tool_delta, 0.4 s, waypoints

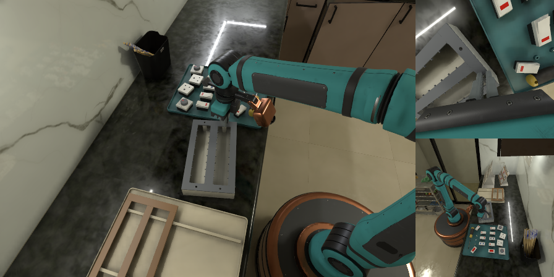R 43 630 509, 1 100 0, 51 0 86, 8. Base. Camera 692, -2 82 57, 100 3 0

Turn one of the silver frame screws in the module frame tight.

R500499499500501500493 B500500500
